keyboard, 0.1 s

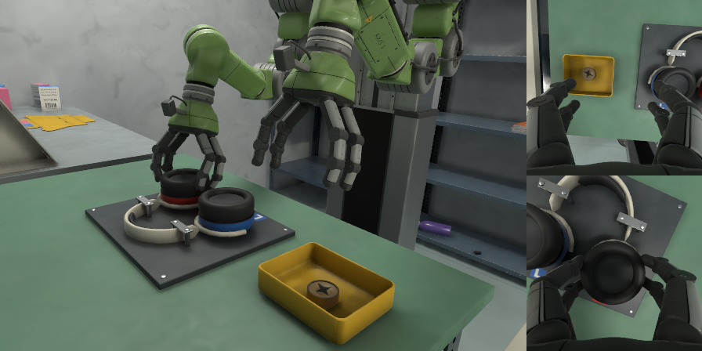R -145 244 697, -14 95 -29, -90 0 43, 77, tips 19 -49 147, 18 45 146, -18 46 145, -18 -49 145. L 54 151 491, -20 95 -23, -68 3 73, 110, tips 18 63 147, 18 -63 147, -18 -62 147, -18 62 146. Base. Camera 1152, 1 32 95, 100 -3 0

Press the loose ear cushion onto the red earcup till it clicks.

R> a1 r4 s1 x15 L> a1 s1
